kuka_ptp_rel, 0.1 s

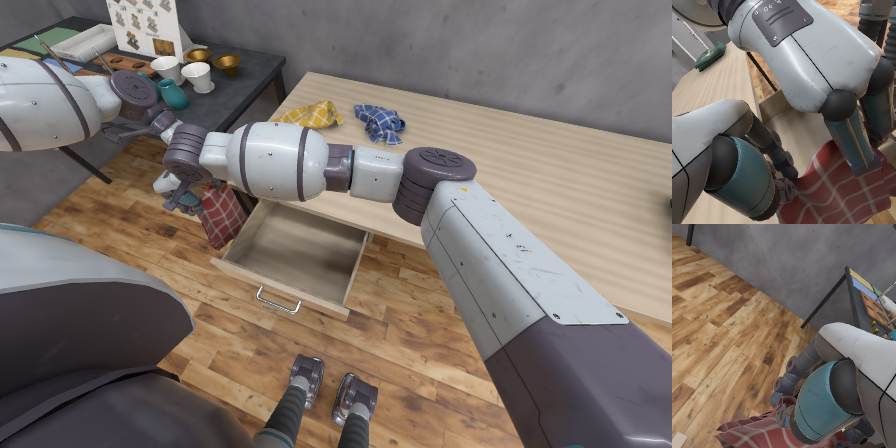R joints 90 -16 -93 90 57 -56 19, 365 511 908, 0 3 -100, 0 100 3, 0, tips 17 52 151, 33 65 154, 5 69 154. L joints 43 92 -42 103 130 -66 -95, 469 517 909, -1 -4 -100, 0 100 -4, 0, tips 23 -52 151, 33 -68 154, 6 -65 152. Torso joints 483. Base. Head 20 60. Camera 176 23 1430, 47 17 -87, 34 -94 0

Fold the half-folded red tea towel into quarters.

R: PTP_REL {A1 -1.37, A2 1.13, A3 0.36, A4 1.14, A5 -1.29, A6 -0.09, A7 -0.35}
L: PTP_REL {A1 -0.16, A2 -0.32, A3 -0.11, A4 0.92, A5 -1.17, A6 0.93, A7 1.08}
